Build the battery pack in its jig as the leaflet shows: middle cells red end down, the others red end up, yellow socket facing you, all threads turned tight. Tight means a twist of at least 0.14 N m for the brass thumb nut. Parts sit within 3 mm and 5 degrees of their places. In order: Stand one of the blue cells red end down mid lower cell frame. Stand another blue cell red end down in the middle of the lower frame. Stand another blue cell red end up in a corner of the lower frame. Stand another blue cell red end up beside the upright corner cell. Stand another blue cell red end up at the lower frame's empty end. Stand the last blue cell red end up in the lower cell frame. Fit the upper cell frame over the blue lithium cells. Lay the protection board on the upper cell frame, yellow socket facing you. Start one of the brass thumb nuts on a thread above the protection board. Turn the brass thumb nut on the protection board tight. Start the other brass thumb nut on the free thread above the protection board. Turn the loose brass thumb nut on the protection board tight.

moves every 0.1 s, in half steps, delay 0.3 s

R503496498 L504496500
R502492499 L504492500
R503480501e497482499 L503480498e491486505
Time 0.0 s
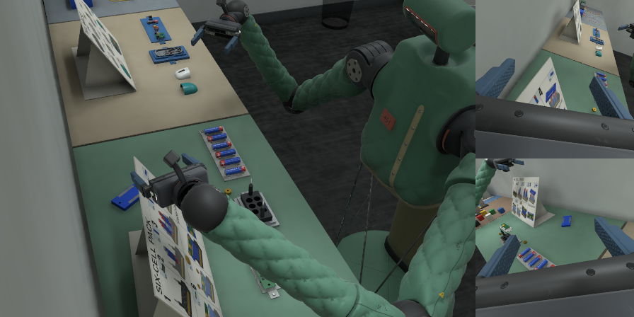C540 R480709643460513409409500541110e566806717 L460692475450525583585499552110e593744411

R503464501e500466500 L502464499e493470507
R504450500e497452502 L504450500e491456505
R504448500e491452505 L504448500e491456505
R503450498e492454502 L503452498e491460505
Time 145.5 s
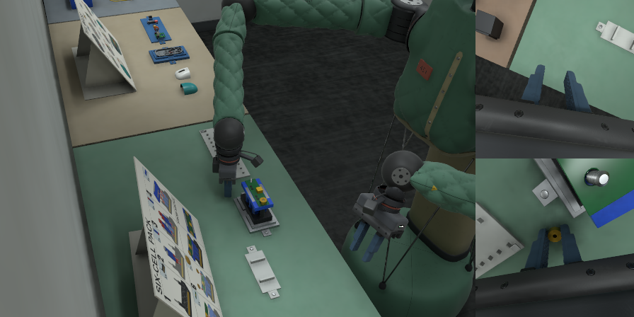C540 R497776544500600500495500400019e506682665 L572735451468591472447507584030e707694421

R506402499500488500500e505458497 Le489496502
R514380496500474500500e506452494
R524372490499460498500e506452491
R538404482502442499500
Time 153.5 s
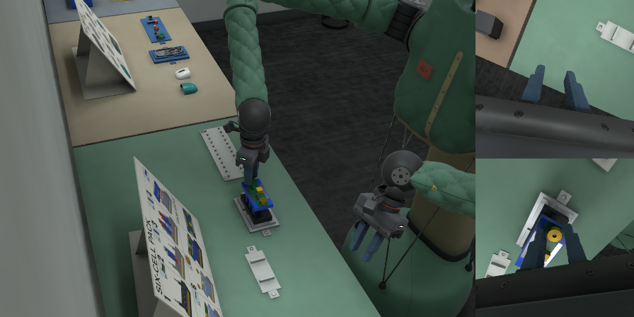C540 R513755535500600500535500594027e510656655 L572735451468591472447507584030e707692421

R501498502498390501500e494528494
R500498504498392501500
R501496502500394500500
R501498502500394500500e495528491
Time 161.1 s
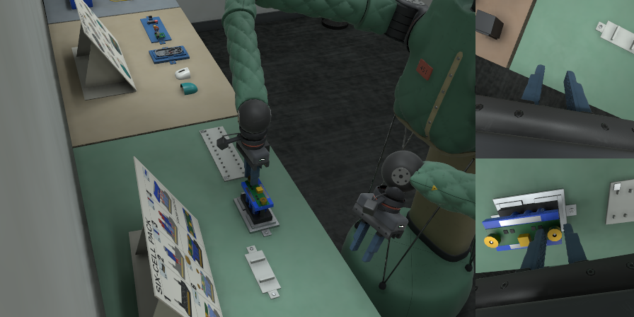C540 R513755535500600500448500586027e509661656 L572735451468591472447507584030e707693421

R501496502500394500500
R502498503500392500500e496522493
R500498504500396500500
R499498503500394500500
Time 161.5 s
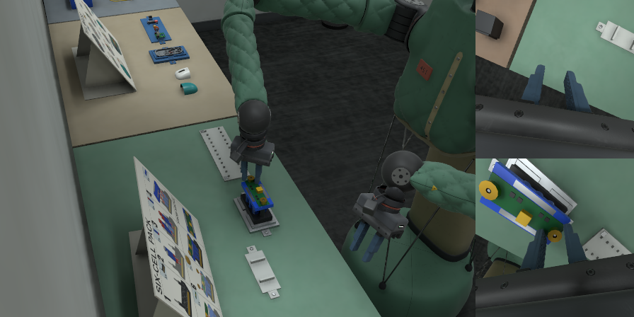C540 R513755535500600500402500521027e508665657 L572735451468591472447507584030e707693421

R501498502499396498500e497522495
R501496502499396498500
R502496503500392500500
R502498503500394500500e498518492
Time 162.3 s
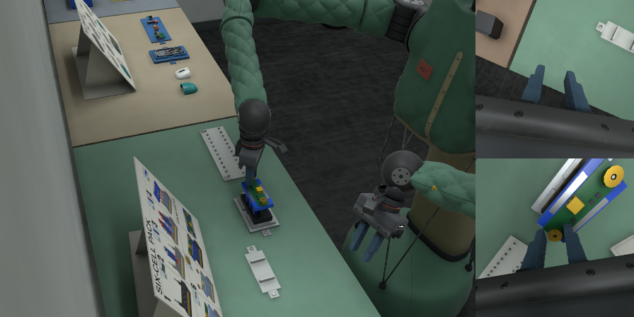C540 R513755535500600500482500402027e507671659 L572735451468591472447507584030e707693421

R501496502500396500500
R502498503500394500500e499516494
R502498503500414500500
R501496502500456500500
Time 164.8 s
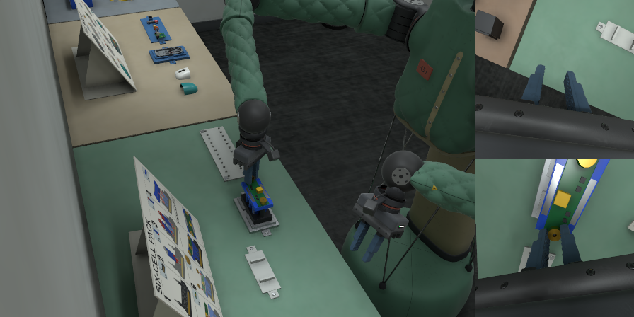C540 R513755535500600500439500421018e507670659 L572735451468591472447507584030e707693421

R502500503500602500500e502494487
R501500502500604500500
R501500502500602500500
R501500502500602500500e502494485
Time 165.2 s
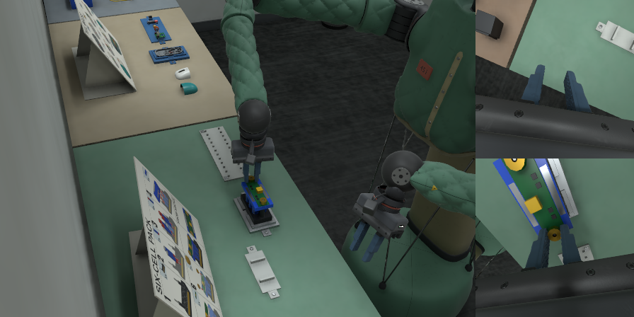C540 R514755535500600500400500497018e508667658 L572735451468591472447507584030e707693421

R501498502500602500500
R501500502500604500500
R501500502500604500500e504490484
R501498502500604500500
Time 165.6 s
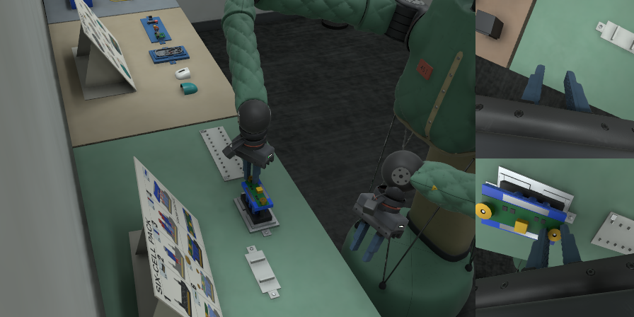C540 R514755535500600500426500567018e508664657 L572735451468591472447507584030e707692421

R501498502500602500500
R499498503500602500500
R499498503500604500500e505486478
R499498503500602500500
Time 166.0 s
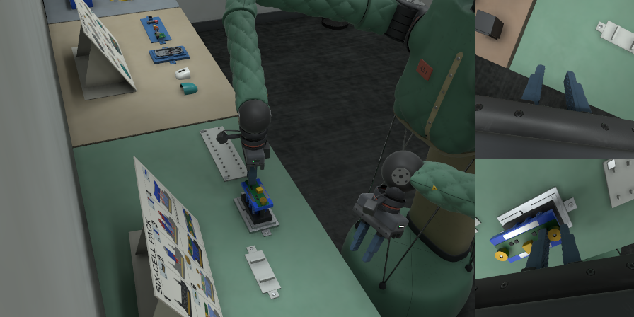C540 R514755535500600500496500600018e509660656 L572735451468591472447507584030e707693421

R499498503500602500500
R499498503500604500500
R499498503500582500500e505488478
R501498502500542500500
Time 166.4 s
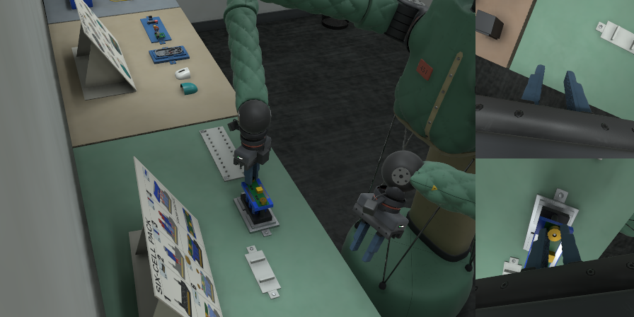C540 R514755535500600500568500573018e511655654 L572735451468591472447507584030e707693421

hold
hold
hold
R502498503500500500510
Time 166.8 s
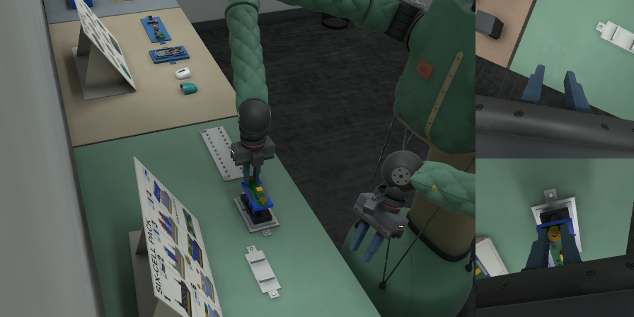C540 R513755535500600500594500533018e512651653 L572735451468591472447507584030e707693421

R502498503500500500509
hold
hold
R499498503500478500500
R499498503500434500500
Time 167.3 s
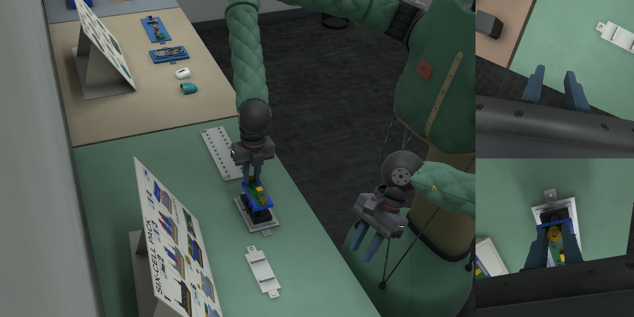C540 R514755535500600500594500533028e512651653 L572735451468591472447507584030e707693421

R502496503500402500500
R502498503500392500500
R499496503500390500500e492530495
R499498503500388500500
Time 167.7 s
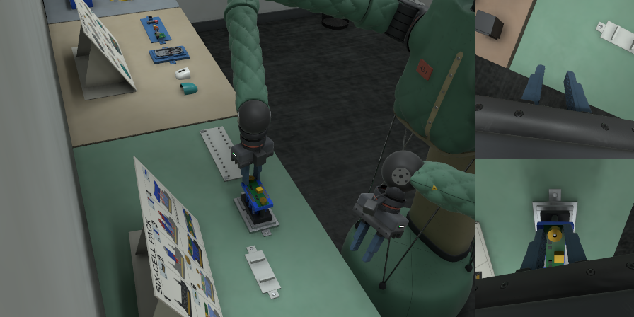C540 R513755535500600500584500554027e511653653 L572735451468591472447507584030e707693421

R501496502498390501500
R502498503500392500500e494528494
R502498503500390500500
R501496502500392500500
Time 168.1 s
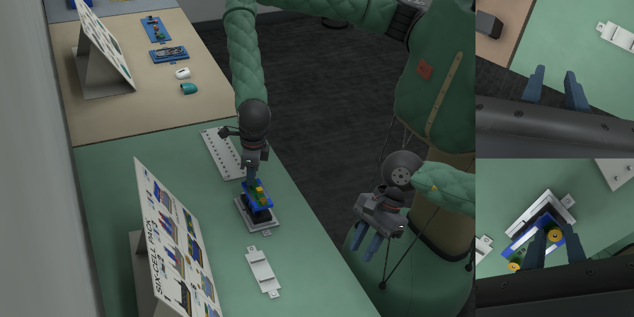C540 R513755535500600500505500600027e510658655 L572735451468591472447507584030e707692421

R501496502500390500500e496524493
R501498502498392501500
R502498503498394501500
R500498504500394500500e496524493
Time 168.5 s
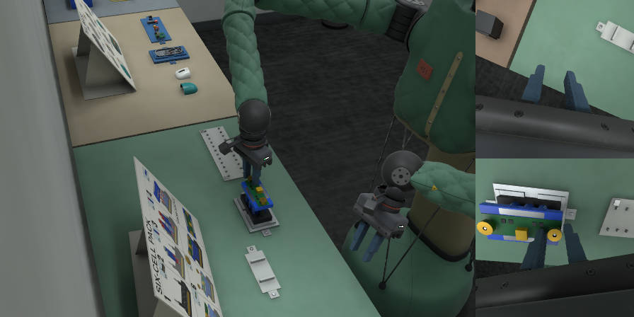C540 R513755535500600500437500578027e509663657 L572735451468591472447507584030e707693421

R499496503500394500500
R501498502500394500500
R501498502500396500500e497520488
R501496502500394500500
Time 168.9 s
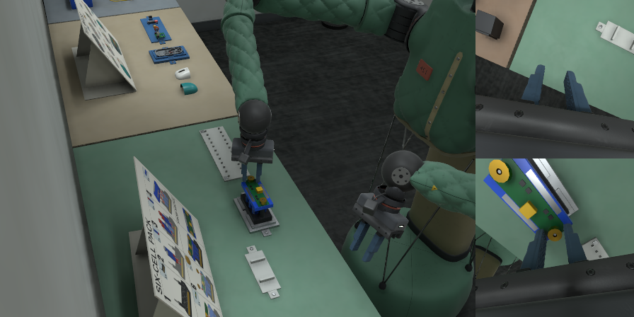C540 R513755535500600500400500497027e508666658 L572735451468591472447507584030e707693421

R502496503500394500500
R500500504500394500500e498520492
R499498503500394500500
R501496502500394500500
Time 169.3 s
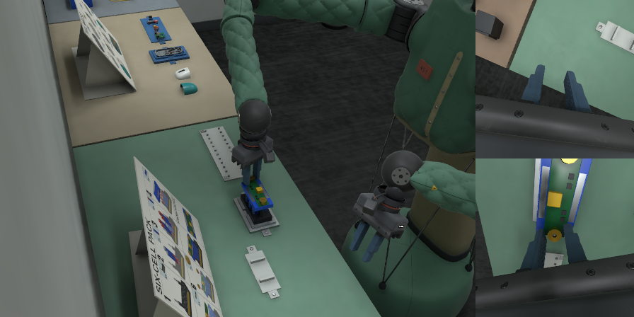C540 R513755535500600500432500426027e507669658 L572735451468591472447507584030e707692421

R501498502500396500500e498518489
R501498502500394500500
R501496502500394500500
R502496503500396500500e498518489
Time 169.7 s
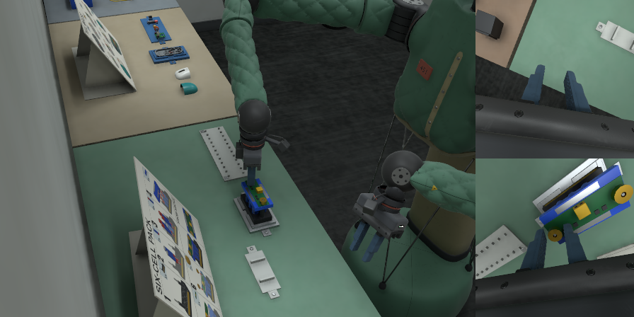C540 R513755535500600500507500400027e507672659 L572735451468591472447507584030e707693421

R502498503500398500500
R501498502500424500500
R501498502500464500500
hold
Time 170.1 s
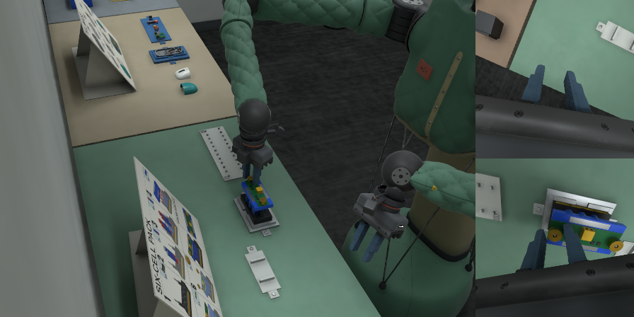C540 R513755535500600500577500436027e507674659 L572735451468591472447507584030e707693421

hold
R499496503500500500473
hold
hold
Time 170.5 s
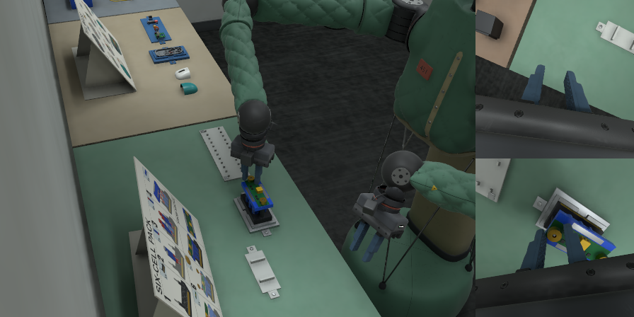C540 R513755535500600500590500457027e506676660 L572735451468591472447507584030e707692421

R502498503
R502498503500512500500e501498490
R502498503500548500500
R502498503500584500500
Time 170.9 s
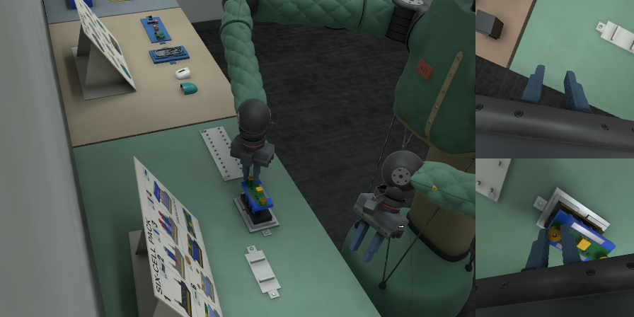C540 R513755535500600500590500457018e506676660 L572735451468591472447507584030e707692421

R502498503500600500500
R501498502500604500500e501496483
R501498502500604500500
R502500503500604500500
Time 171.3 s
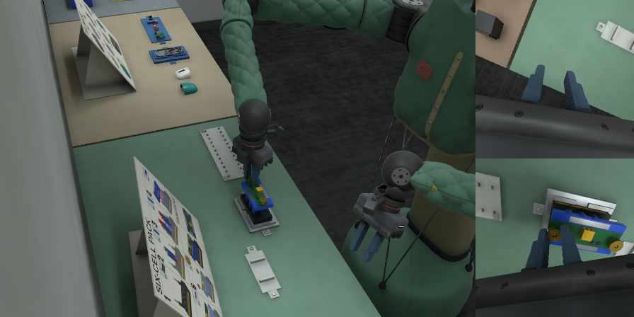C540 R513755535500600500564500423018e507674659 L572735451468591472447507584030e707693421

R502500503500602500500e501498490
R501500502500602500500
R501500502500602500500
R501500502500600500500e501496490
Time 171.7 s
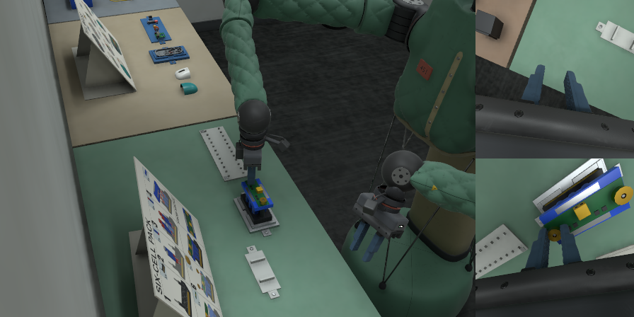C540 R513755535500600500490500401018e507672659 L572735451468591472447507584030e707693421

R501500502500600500500
R502500503500604500500
R500500504500604500500e502494487
R500498504500602500500
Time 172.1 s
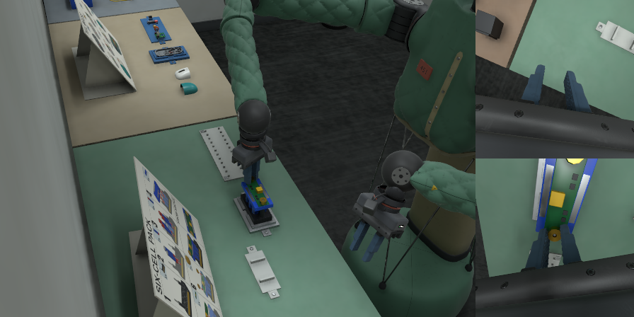C540 R513755535500600500423500436018e507670658 L572735451468591472447507584030e707693421

R501498502500602500500
R501500502500604500500e502494485
R500500504500602500500
R500498504500604500500
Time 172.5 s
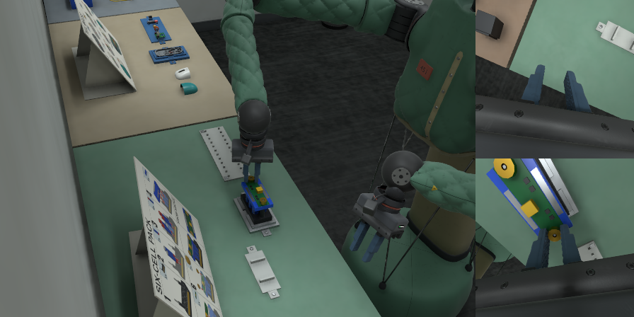C540 R513755535500600500401500510018e508667658 L572735451468591472447507584030e707693421

R499498503500602500500e503490482
R501500502500604500500
R501500502500602500500
R502498503500604500500
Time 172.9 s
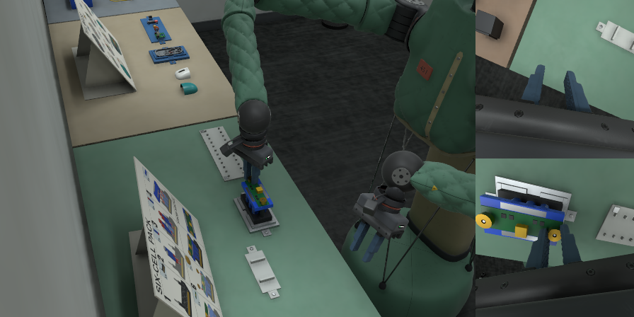C540 R513755535500600500437500578018e508664657 L572735451468591472447507584030e707693421

R502498503500604500500e505488481
R501498502500604500500
R501498502500602500500
R499498503500602500500e505488478
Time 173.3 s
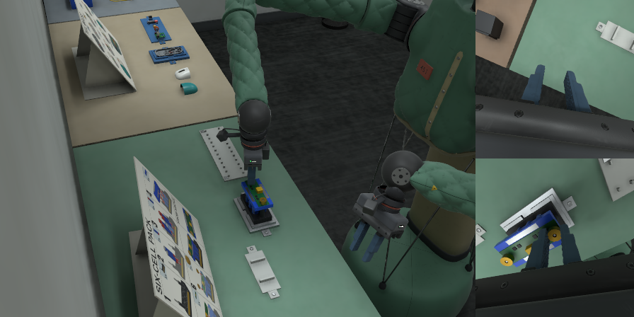C540 R513755535500600500510501599018e509660656 L572735451468591472447507584030e707692421

R499498503500602500500
R502498503500592500500
R502498503500554500500
hold
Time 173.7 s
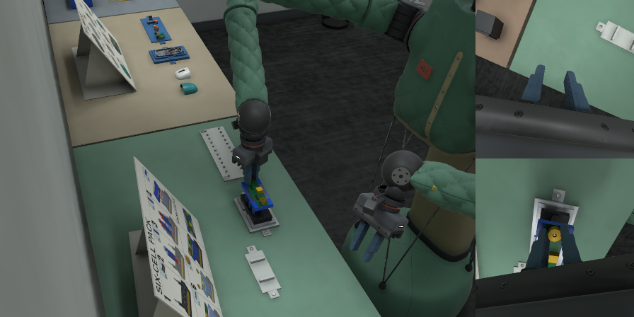C540 R513755535500600500578500563018e511655654 L572735451468591472447507584030e707693421

hold
R499498503500500500510
R499498503500500500509
hold
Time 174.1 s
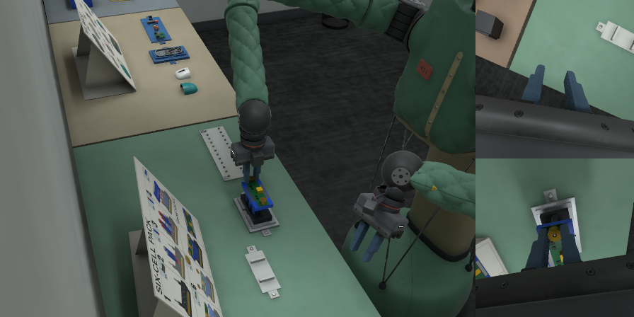C540 R513755535500600500594500534018e511652653 L572735451468591472447507584030e707693421

hold
hold
R502498503500472500500
R502498503500428500500e495522491
R501496502500402500500
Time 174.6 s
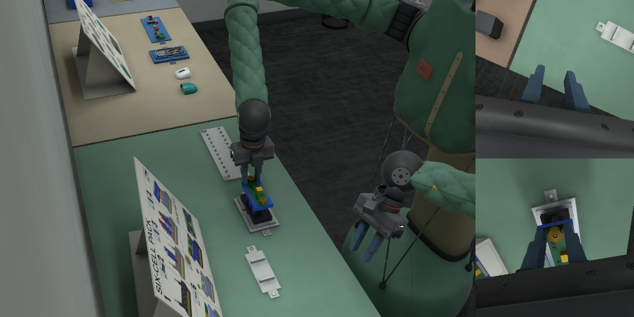C540 R513756535500600500594500533027e511653653 L572735451468591472447507584030e707693421

R501494502500392500500
R502498503500394500500
R501498502500394500500e493526497
R499496503500392500500
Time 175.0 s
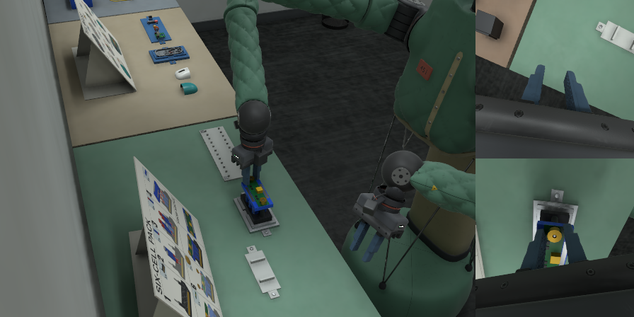C540 R513755535500600500569500572027e511655654 L572735451468591472447507584030e707693421

R501496502500394500500
R502498503500396500500e494528494
R502498503500394500500
R501498502497394499500
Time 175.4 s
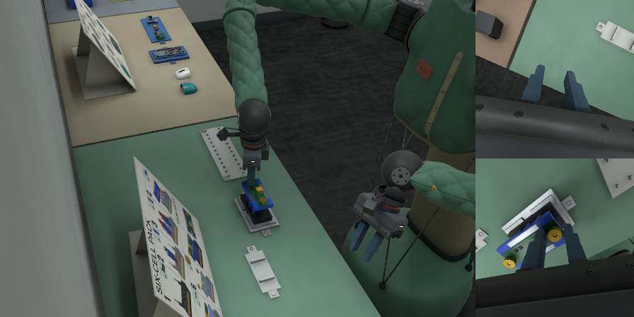C540 R513755535500600500494500600027e509660656 L572735451468591472447507584030e707692421

R501498502499394498500e496524493
R499496503500392500500
R501496502498392501500
R502498503500392500500e497520495
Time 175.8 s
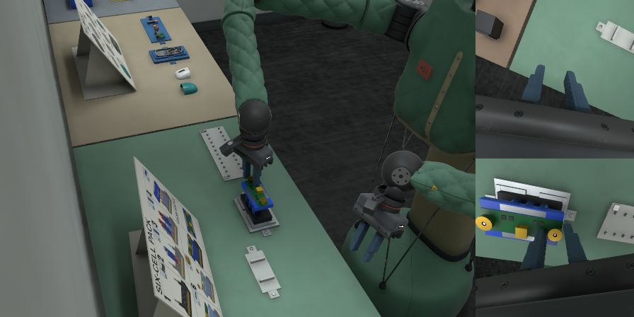C540 R514755535500600500424500565027e508665657 L572735451468591472447507584030e707692421

R500498504500394500500
R501496502500394500500
R501498502500392500500e497524490
R499498503500394500500
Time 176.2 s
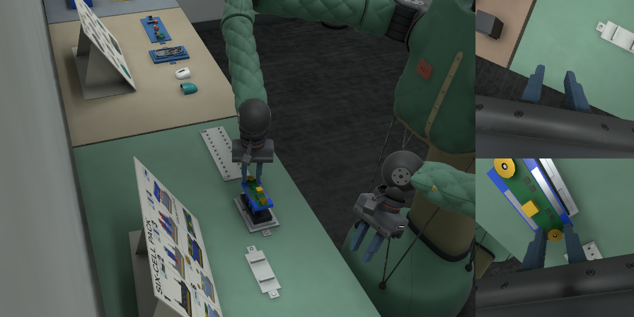C540 R514755535500600500400500499027e508667658 L572735451468591472447507584030e708693421

R501498502500396500500e498518492
R501498502500392500500
R501496502500392500500
R502498503500394500500e499514494
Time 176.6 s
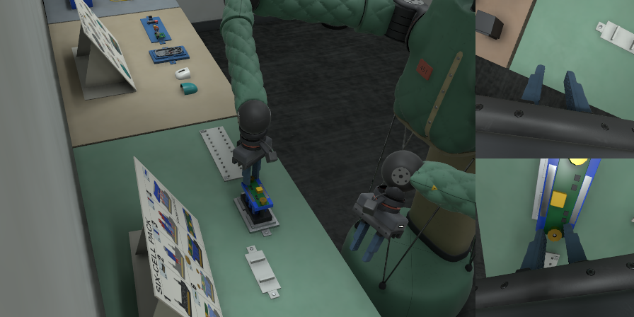C540 R513755535500600500439500420027e507670659 L572735451468591472447507584030e707692421

R502498503500418500500
R501496502500460500500
hold
hold
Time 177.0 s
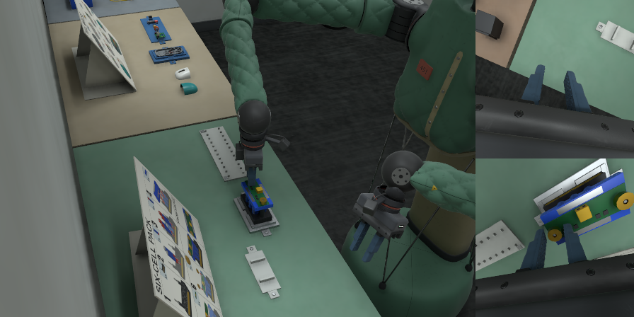C540 R513755535500600500517500401027e507673659 L572735451468591472447507584030e707692421

hold
R502498503500502500473
hold
hold
hold
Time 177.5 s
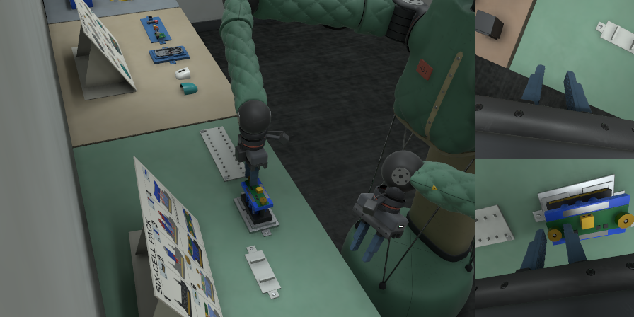C540 R513755535500600500534500406027e507673659 L572735451468591472447507584030e707693421

R499496503500524500500
R499498503500568500500
R499498503498598501500e501496490
R501498502498606501500
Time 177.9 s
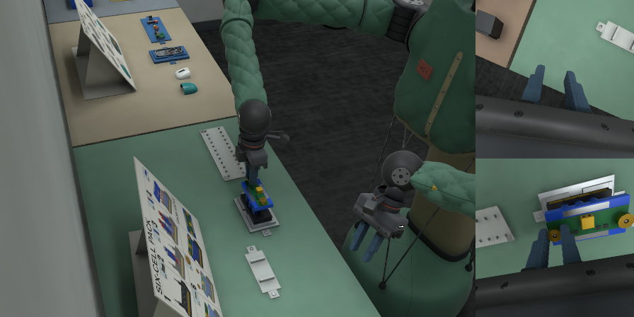C540 R513755535500600500533500406018e507673659 L572735451468591472447507584030e707693421

R500498504500608500500
R500498504500610500500e502496487
R500498504500610500500
R502498503500608500500
